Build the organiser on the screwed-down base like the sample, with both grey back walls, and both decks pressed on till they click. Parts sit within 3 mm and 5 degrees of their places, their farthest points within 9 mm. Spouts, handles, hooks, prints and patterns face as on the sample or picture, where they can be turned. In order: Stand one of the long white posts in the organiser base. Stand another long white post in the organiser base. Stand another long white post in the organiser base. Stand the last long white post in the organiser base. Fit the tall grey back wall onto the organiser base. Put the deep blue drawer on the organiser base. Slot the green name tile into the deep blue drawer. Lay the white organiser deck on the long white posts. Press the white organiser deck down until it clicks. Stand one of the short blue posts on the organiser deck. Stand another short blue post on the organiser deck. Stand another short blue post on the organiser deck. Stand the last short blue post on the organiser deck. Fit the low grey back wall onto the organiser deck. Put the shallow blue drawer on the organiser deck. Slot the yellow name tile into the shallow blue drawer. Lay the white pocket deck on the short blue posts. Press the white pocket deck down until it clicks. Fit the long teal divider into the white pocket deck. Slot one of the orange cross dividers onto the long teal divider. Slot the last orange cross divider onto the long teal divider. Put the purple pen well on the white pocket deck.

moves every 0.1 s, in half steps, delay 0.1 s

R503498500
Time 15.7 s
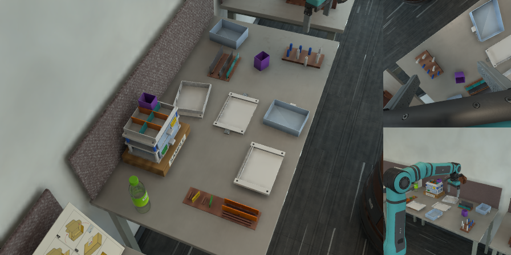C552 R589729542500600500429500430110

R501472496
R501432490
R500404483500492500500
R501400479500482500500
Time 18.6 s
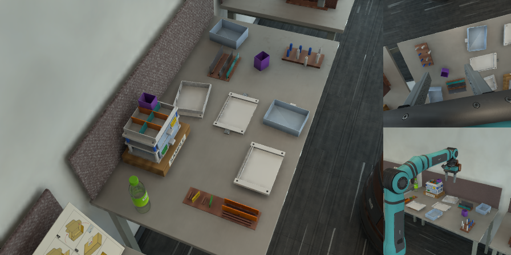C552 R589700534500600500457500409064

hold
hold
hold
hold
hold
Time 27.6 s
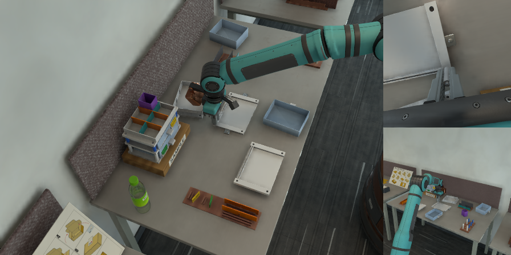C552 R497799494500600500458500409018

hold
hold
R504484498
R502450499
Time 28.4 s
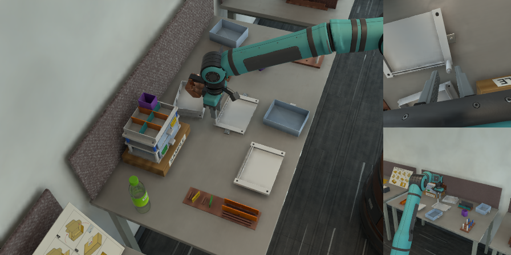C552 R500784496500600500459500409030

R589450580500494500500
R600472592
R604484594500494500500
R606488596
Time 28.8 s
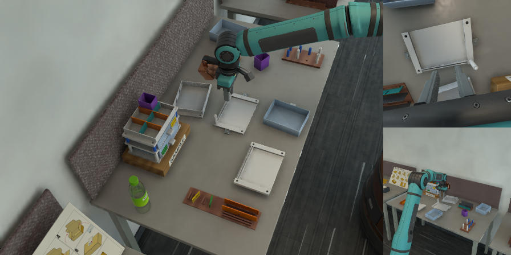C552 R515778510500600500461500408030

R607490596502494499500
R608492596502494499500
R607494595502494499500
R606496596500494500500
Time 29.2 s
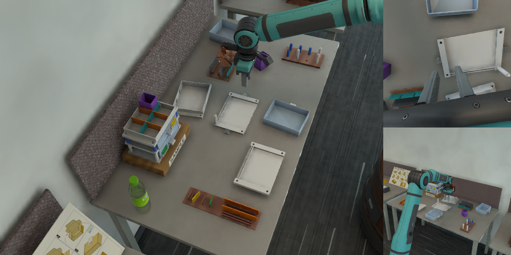C552 R532777526500600500464500407030

R607498596500494500500
R605500595500494500500
R607504596
R606506597502494499500
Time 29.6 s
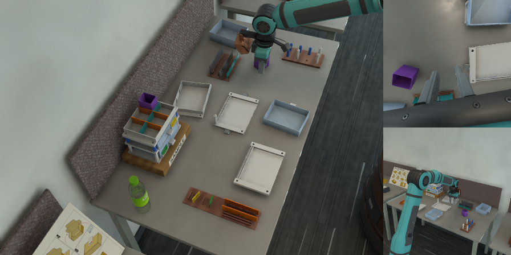C552 R549778542499600500467499405030

R607506597
R606506595502494499500
R607510596500494500500
R606514594500494500500
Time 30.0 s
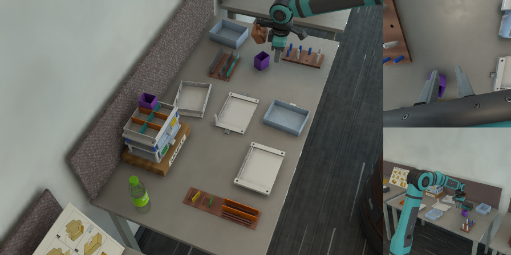C552 R566779558500600500471500404030

R605516595500494500500
R605520594
R599518590501494498500
R572514565
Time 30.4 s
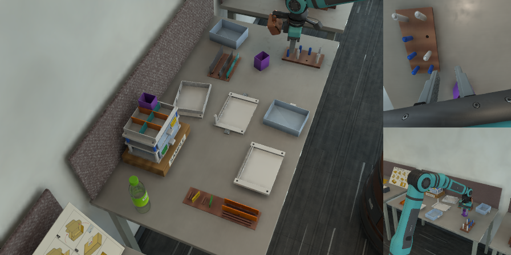C552 R583783573499600500473499404030

R541506535
hold
hold
hold
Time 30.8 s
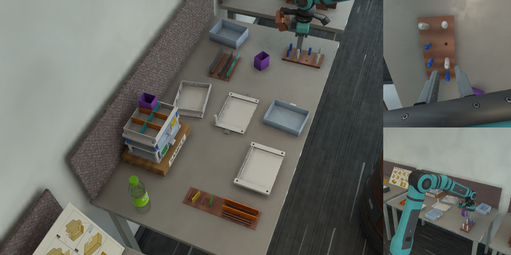C552 R588784578500600500475500403030

hold
R500516500
R500538500501502502500
R500570500
R500586500
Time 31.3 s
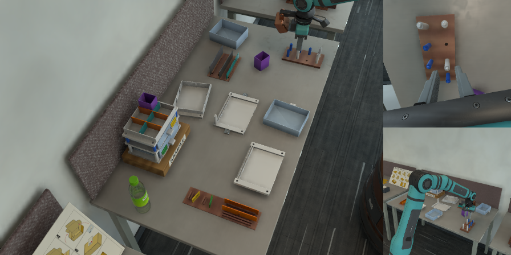C552 R588789578500600500474500403030

R500570500
R502542499
R502514499
hold
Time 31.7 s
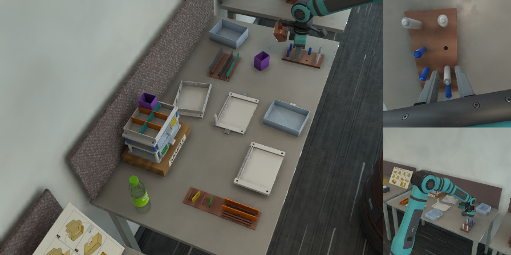C552 R588799578500600500474500404030

hold
R501498498500500500470
hold
hold
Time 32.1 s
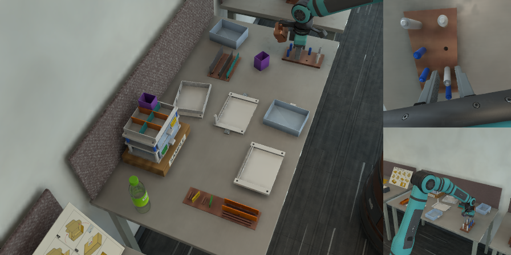C552 R588799578500600500474500404011

R500498500
R500492500
R500464500
R498434494
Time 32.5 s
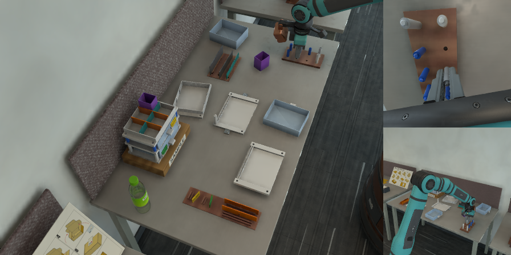C552 R588798578500600500474500404010

R482420472500498500500
R464426443500496500500
R442446416500494500500
R431462400
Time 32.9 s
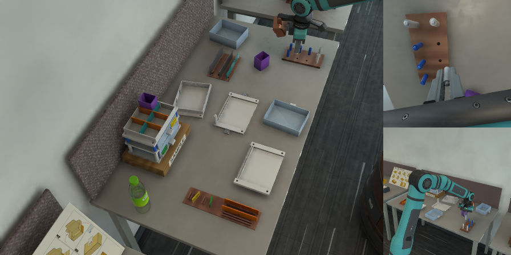C552 R583786571500600500475500403010

R425474391500494500500
R426482388498494500500
R424486386498494500500
R424490388498494500500
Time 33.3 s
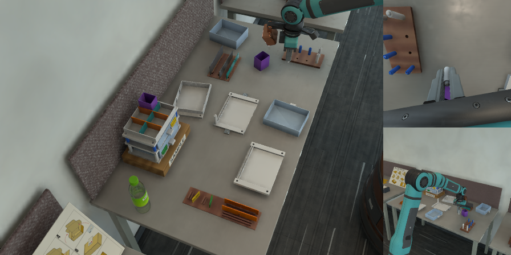C552 R570783553500600500479500402010

R423490388500494500500
R424492387500494502500
R423494387498494502500
R424496386498494502500
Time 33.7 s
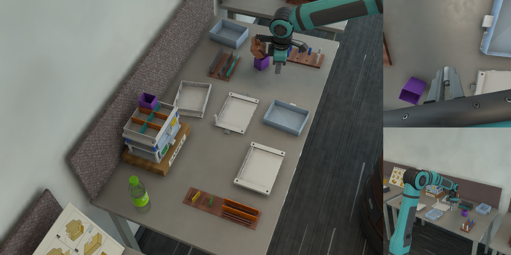C552 R557782534500600501482501402010

R423500388498494500500
R424502387498494500500
R423504387500494500500
R424504388500494500500
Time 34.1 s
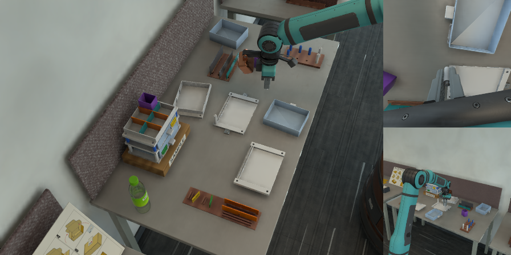C552 R544782515500600500486500401010

R424508388500494500500
R425508389498494502500
R424512389498494502500
R427518390498494502500
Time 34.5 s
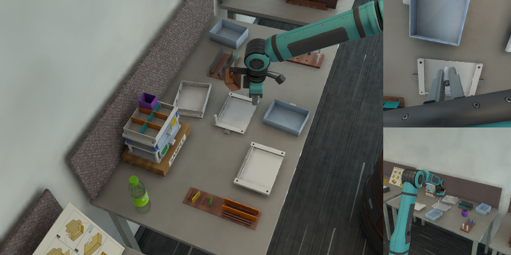C552 R531784497500600501489501401010

R435542404
R450562424500496500500
R470554455
R486530477
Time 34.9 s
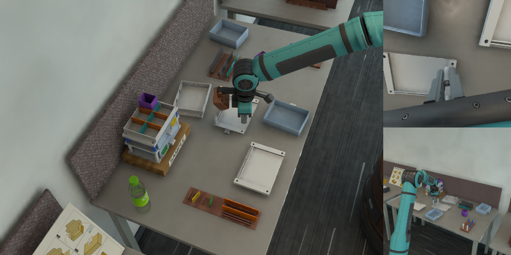C552 R522793483500600501492501400010

hold
hold
hold
R502508500498500500500
R502520500
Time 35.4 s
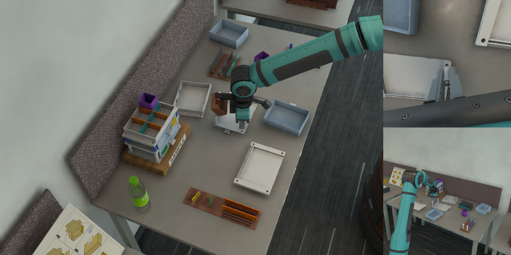C552 R521794482500600500492500400010

R502526500498500502500
R502526500
R502526500
R502530500
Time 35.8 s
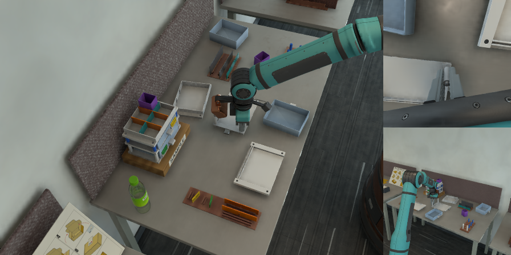C552 R521798482499600500492500400010

R502526500
hold
hold
hold
R502512500
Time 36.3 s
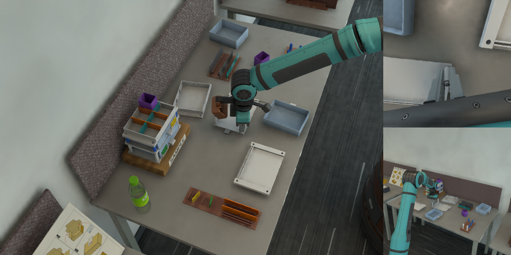C552 R521799482499600500492500400010

R502502500500500500520
R502500500
R502498500
hold
R504482500
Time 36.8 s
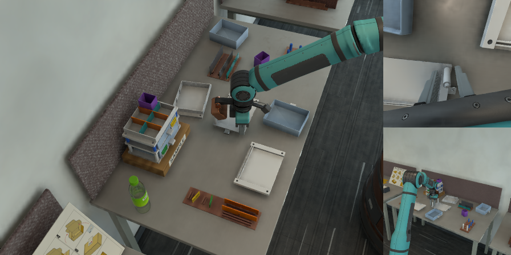C552 R521800482500600500492500400030

R502450500
R504410504
R520388518
R541390539500498500500
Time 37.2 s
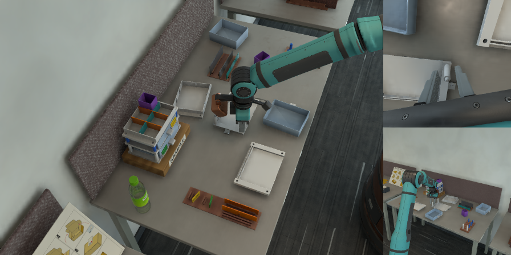C552 R521791483499600500492500400030

R565422565500496500500
R583450582
R595474593500494500500
R599484598
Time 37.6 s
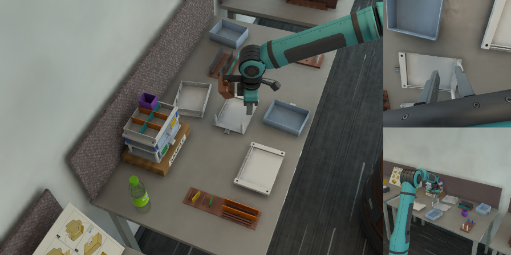C552 R531779493499600500493500400030

R600488598500494500500
R601490599500494498500
R600492598500494498500
R601494599502494498500
